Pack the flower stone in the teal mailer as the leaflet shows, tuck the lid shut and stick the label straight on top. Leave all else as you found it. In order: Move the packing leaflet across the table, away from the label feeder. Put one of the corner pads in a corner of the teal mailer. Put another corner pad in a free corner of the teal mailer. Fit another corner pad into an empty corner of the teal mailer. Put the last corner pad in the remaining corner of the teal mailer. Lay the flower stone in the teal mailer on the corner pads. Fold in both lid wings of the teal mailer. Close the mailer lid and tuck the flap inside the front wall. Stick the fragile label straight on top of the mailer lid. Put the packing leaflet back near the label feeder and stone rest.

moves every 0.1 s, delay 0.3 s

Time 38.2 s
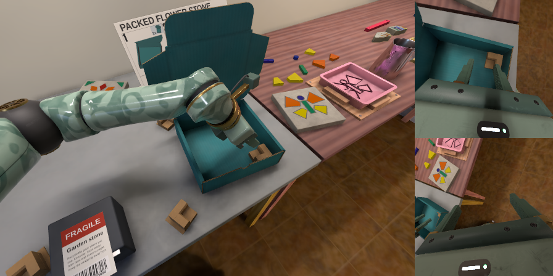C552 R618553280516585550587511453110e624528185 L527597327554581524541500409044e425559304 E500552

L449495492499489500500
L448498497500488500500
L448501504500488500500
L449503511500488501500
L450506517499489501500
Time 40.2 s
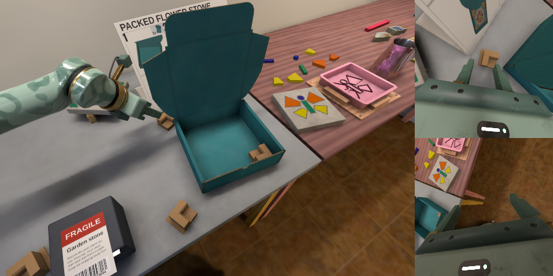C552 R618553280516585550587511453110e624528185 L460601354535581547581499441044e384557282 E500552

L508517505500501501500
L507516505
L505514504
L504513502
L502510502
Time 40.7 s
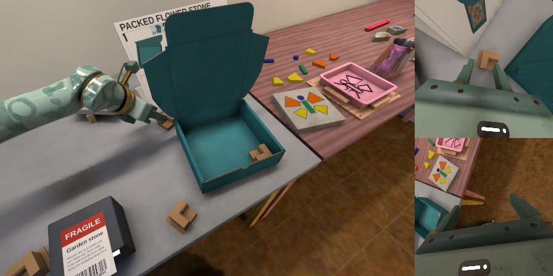C552 R618553280516585550587511453110e624528185 L463608356535581547580500440044e388560284 E500552

hold
hold
L499499499500500500472
hold
L500500500
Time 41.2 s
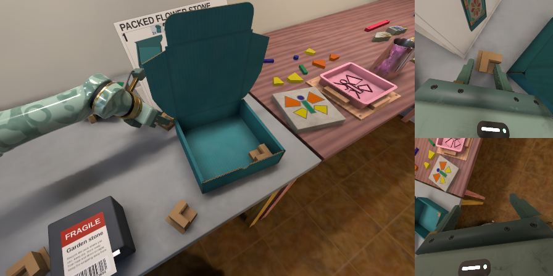C552 R618553280516585550587511453110e624528185 L465612357535581547580500440044e389563285 E500552

hold
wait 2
L489490491
L479480482500499500500
L479474473500495499500
L486473466500490499500
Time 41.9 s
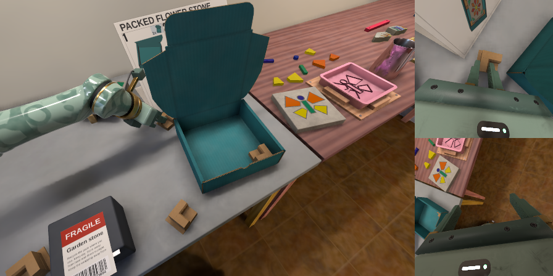C552 R618553280516585550587511453110e624528185 L464612356535581547580500440018e387562283 E500552

L496477465500486500500
L506481467500483500500e498491501
L512484470500482500500
L516485473499482500500e514490520
L520487479499482500500e522469532
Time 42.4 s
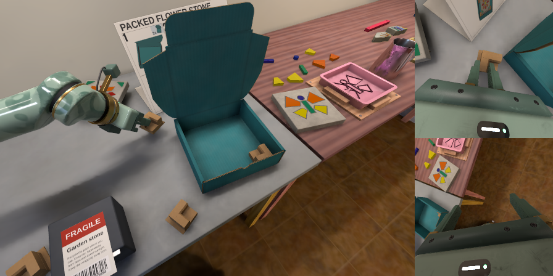C552 R618553280516585550587511453110e624528185 L457599341527581553589500455018e379556277 E500552

L522489486499481500500e531452539
L524491494500481500500e540455539
L527493500500482500500e547467535
L531496506499482500500e556475532
L535497511499482500500e560476527
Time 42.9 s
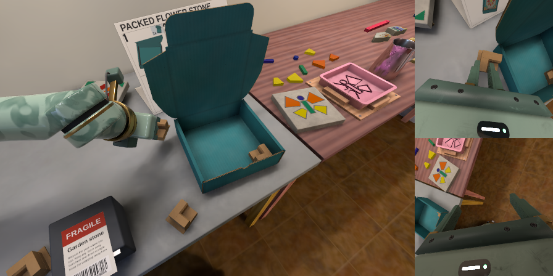C552 R618553280516585550587511453110e624528185 L466593330510581558599499484018e388544289 E500552

L537497513500482500500e561478521
L536498512500482500500e559481514
L533509510500484500500e555491509
L528520509500487500500e548499505
L516529506500492499500e532504502
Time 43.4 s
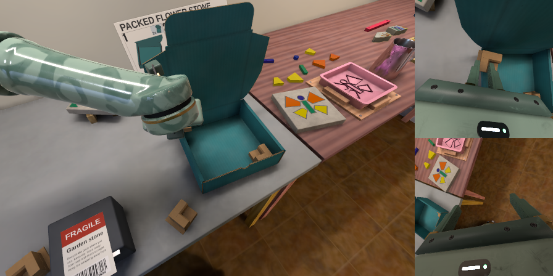C552 R618553280516585550587511453110e624528185 L485590334486581557597500523018e425527306 E500552

L505530502e517506501
L500519499e506503500
L499507499500501500500
hold
hold
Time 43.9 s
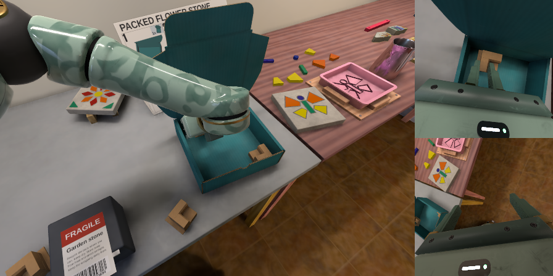C552 R618553280516585550587511453110e624528185 L495601337477581554592500540018e441527307 E500552

L492510504
L486520508
L487519507
L492511505500500499506
L496505502
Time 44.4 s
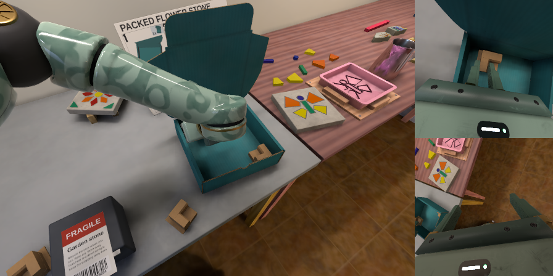C552 R618553280516585550587511453110e624528185 L493607339477581554592500539018e439531308 E500552

hold
hold
L500498500
L501491500500501501500
L503484501
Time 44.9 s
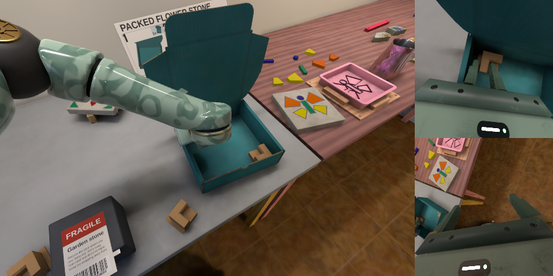C552 R618553280516585550587511453110e624528185 L490611341478581554592499539024e437533308 E500552

L512486506500501500500
L521492512
L519501511
L512507506
L505511502
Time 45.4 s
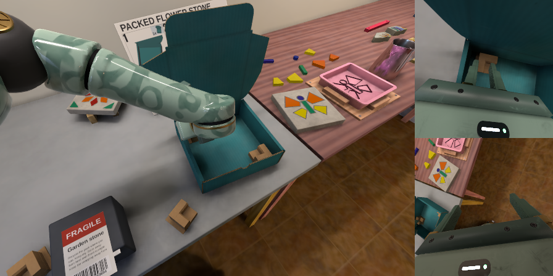C552 R618553280516585550587511453110e624528185 L493606343478581554593500538024e441531308 E500552

L500512499
L493508498
L489503497
L489500497
L491500498
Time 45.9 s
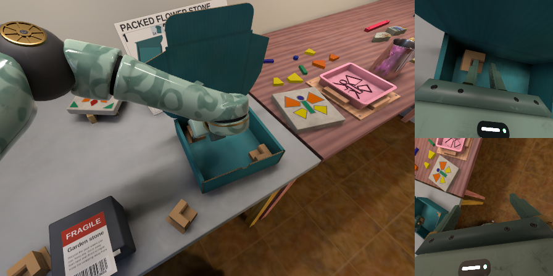C552 R618553280516585550587511453110e624528185 L498611345478581554593500538024e443535308 E500552

hold
hold
L499500500
hold
R499500502501500500460 L500498500
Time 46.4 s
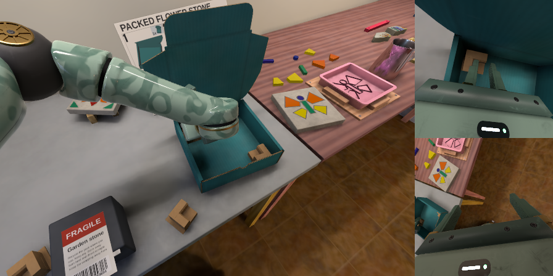C552 R618553280516585550587511453110e624528185 L493611344478581554593500538024e440534308 E500552

R496502516504500501460 L506486498
R493505532508499502460 L510471496
R491507543511499503474 L504462494501504500500
R490507548513499503500e517512533 L492461492502507500500
R488506550514499503500e516513535 L476470492502512500500
R488507551514499504500e513509536 L465480492503516500500
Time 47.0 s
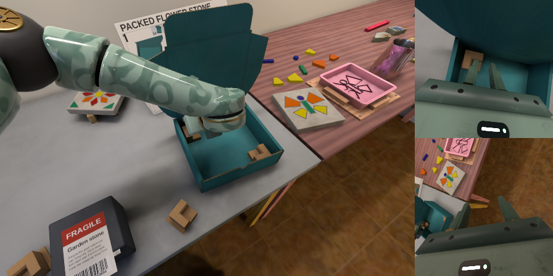C552 R616555290514581557587517455047e627529190 L496603343479581555593500537024e441530308 E500552

R488507551514499504500e511506535 L461485491503517500500
R488506551514499503500e510506536 L460487491503517500500
R489506550514499503500e507507539 L460486491503517500500
R489506550514499503500e505505538 L461486491503517500500
R489506550514499503500 L461486490503518500500
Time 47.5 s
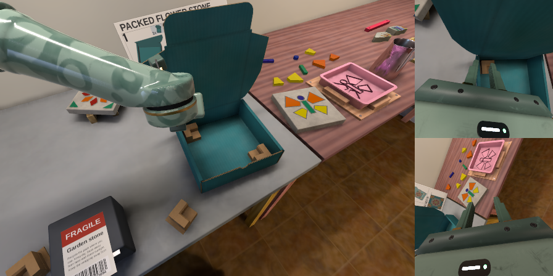C552 R610559317508565576586534463044e635534209 L480589339495578563599498511024e419518303 E500552

R489507549514499504500 L461486490503518500500
R490505543513500503500 L461486490504517500500e447506446
R492504534510500502500 L462486490504516500500e452510441
R495502519506500501500 L467487491503515500500
L474491493502512500500
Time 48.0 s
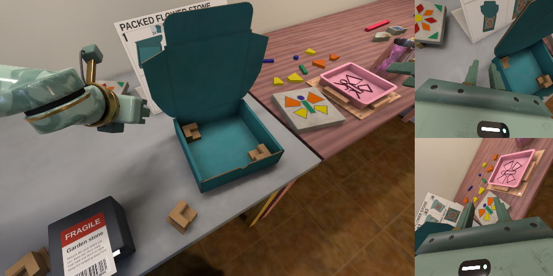C552 R605563345502545589584547474044e638537230 L459581334517574565597498477024e385518283 E500552

R501499500501500500500 L485494496501507500500
hold
R501500500
hold
hold
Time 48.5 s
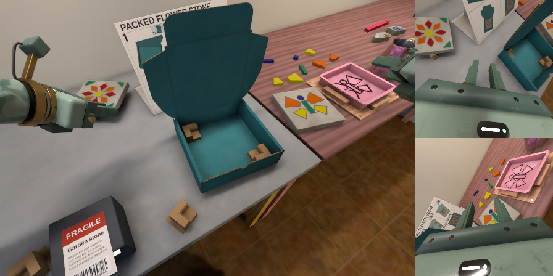C552 R603564352502538593584550478044e638538239 L445576331531571563590499456024e367525258 E500552

B494502505
B483506513
B471511522
B461514530
B452516536
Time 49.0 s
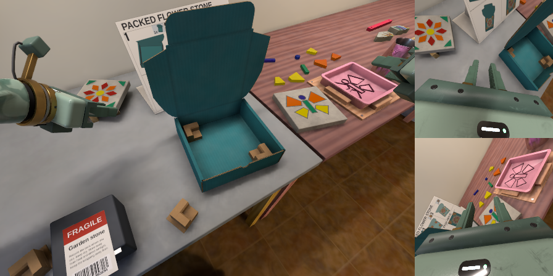C552 R603565352502538592584550478044e637538237 L445577330531571563590499457024e366525257 E500552

B446518541
B443520543
B442520544
B443519543
B447518541
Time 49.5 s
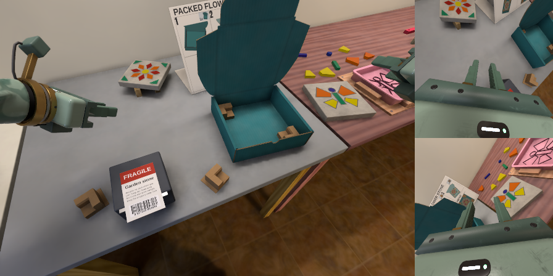C552 R603564352502538593584550478044e637538238 L445576331531571563590499457024e367525258 E500552

B454516536
B463513528
B473509520
B485505511
hold
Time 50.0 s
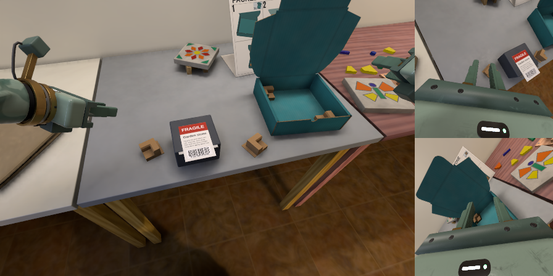C552 R603564352502538593584550478044e638539239 L445576331531571563590499457024e367525258 E500552

hold
hold
hold
hold
hold
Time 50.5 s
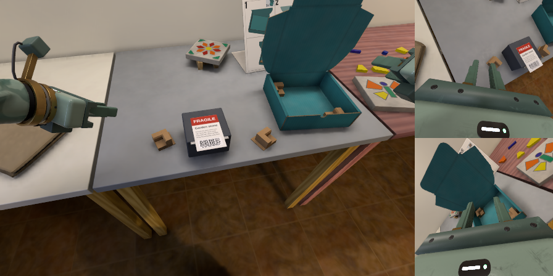C552 R603565352502538592584550478044e637538238 L445577330531571563590499457024e367525257 E500552

hold
R500502500 L500502500e498508501
R500509500e500510501 L500509500e497529502
R500519501499500500500e501518502 L500518501e496546503
R500525501e501522502 L499524501499500500500e496552503
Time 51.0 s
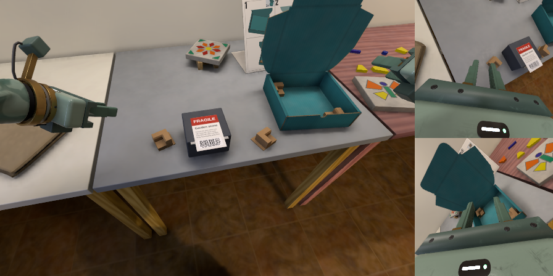C552 R603564352502538593584550478044e637538238 L445577331531571563590499457024e367526258 E500552

R500524500e501521501 L499524500e497548503
R500521499e501519500 L499522499e498542503
R500516498e501516499 L500516499501500500500e499537503
R500508498501500500500e501510498 L500508499e500528502
Re501502498 L500500499501500500500e500516501
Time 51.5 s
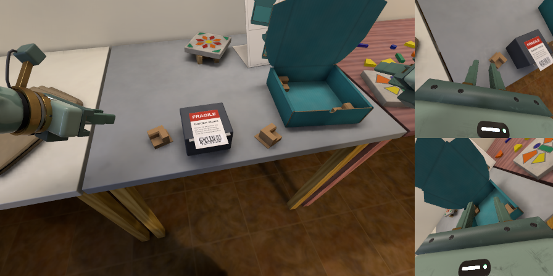C552 R603566346502539592584550478044e638538233 L445578325531572562590499457024e365540254 E500552

R500498499e500492500
Re500496500 Le500499500
Re500500500 Le500504502
hold
R499498501
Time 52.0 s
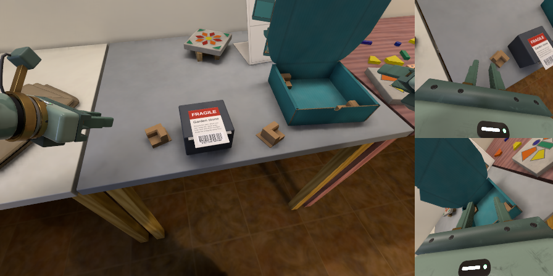C552 R603565345502537593584550478044e638538232 L445577324531571563590499457024e365546253 E500552

R496495500502499502500
R490494505504497504500
R483491510506495505500
R475486513508493507500
R467482515510490509500
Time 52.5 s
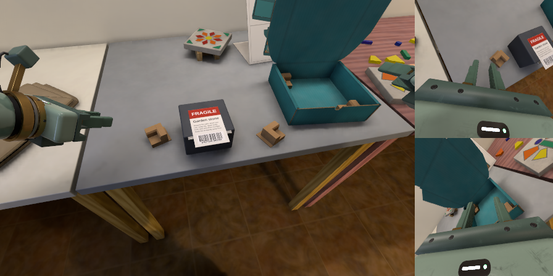C552 R601563346499536593583553481044e638537232 L445576323531571563590499457024e365545253 E500552

R458479515512487511500
R449475513513484512500e496513522
R441472510513481513500e493511528
R433470504512477512500e491513530
R427471497510473511500e488514533
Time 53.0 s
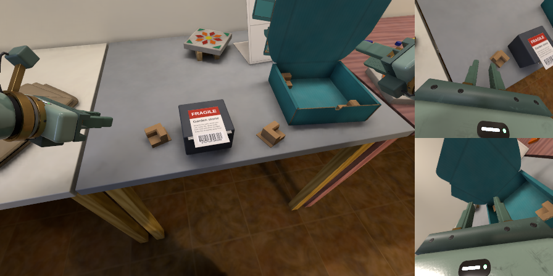C552 R580553353474514595573568510044e636543242 L445576323531571563590499457024e365545253 E500552

R422473489509470510500e485513536
R417477480507467507500e481511539
R415483471505465503500e477508541
R416491463503464498500e473505542
R420502457500464492500e470501542
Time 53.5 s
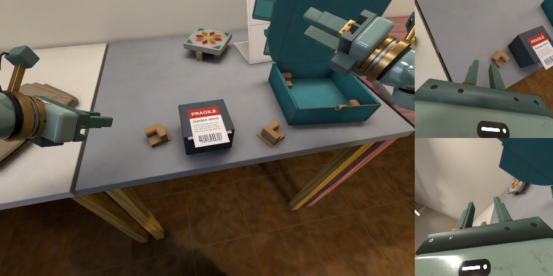C552 R544539352434491574545575549044e631549257 L445576323531571563590499457024e365545253 E500552

R426513455498466486500e467497541
R433522455497470480500e464494539
R442529458497475475500e461490537
R452536463498480471500e459486534
R462539472499486468500e458483530
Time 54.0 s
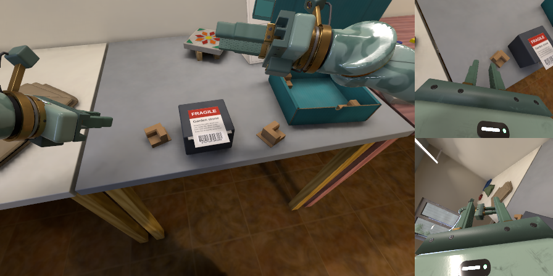C552 R501540331402502519515571569044e616550279 L445576323531571563590499457024e365545253 E500552

R471538482501493467500e456481526
R479535490503499467500e457480521
R485531497505504469500e458479517
R489525505507508471500e458479514
R492518510508511475500e460480510
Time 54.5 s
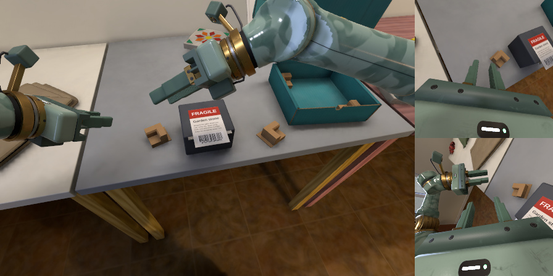C552 R479560316417556492534560572044e594543297 L445576323531571563590499457024e365545253 E500552

R494510511510514479500e464481506
R495504511511515483500e467482504
R495501512511514486500e470484502
R496498512511513489500e473486500
R497495508510512492500e478489499
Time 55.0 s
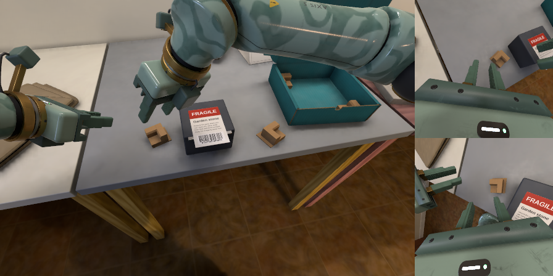C552 R474571321453587515569526567044e572533304 L445577323531571563590499457024e365545253 E500552

R497495505508510495500e483492499
R498496505506507497500e488494499
R499497503504504498500e493495499
R500498500502502499500
R500498500
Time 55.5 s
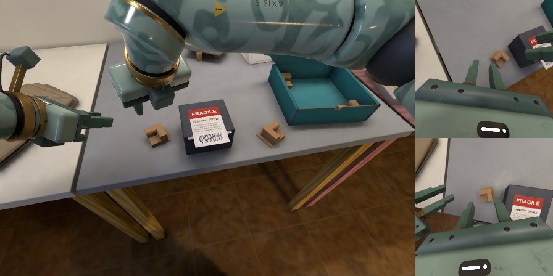C552 R472569326474588540586502551044e557526304 L445577323531571563590499457024e365545253 E500552

R500499500
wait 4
R500499499
hold
hold
hold
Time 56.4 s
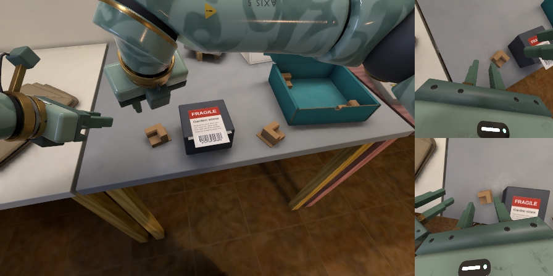C552 R471569327476588542587500550044e556525304 L445577323531571563590499457024e365545253 E500552

R501510500
R502521500
R503529501501500500500
R504532502
R503529501
R502523500
R502512500
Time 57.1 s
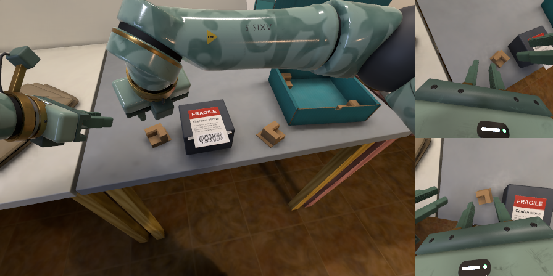C552 R472577327476587542587500550044e557530305 L445577323531571563590499457024e365545253 E500552

R501503500
hold
hold
R498512502
R496524505
